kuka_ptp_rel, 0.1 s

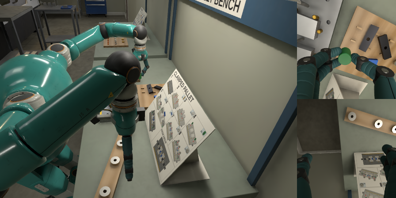R joints 120 110 -68 111 117 -110 -56, 362 -409 260, 0 0 -100, 0 100 0, 126, tips 0 -75 146, 12 74 147, -12 74 147. L joints 108 74 -65 105 -77 98 75, 487 229 152, 0 0 -100, 95 31 0, 15, tips 0 15 145, 12 -17 146, -12 -15 147. Torso joints 417. Base. Camera 346 -761 663, 16 81 -56, 98 -17 3

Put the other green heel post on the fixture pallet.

L: PTP_REL {A1 -1.42, A2 5.00, A3 1.23, A4 4.95, A5 1.47, A6 -0.77, A7 -0.85}
L: GRIP(0.2)
